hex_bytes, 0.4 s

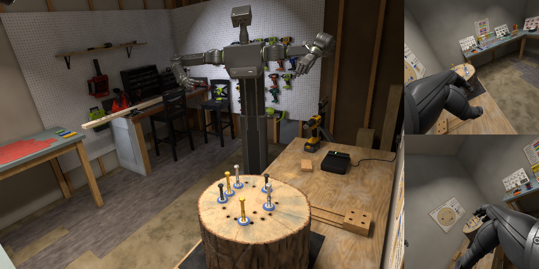R -62 286 1516, 86 16 -49, -48 -8 -87, 81, tips 14 -26 95, 19 93 98, 4 103 101, -12 96 97, -25 81 85. L 454 259 1262, -34 90 25, 64 3 77, 21, tips 12 -16 104, 12 -63 105, 5 -37 62, -9 -34 55, -18 -33 50. Base. Camera 1566, -5 38 92, 99 12 0

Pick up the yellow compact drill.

77D7818408818C58D00008008008008098437F17FF8457EC8018517F27EF83C7F3800800800800800800BCF800800800800800800800800800800800800800800800800800800
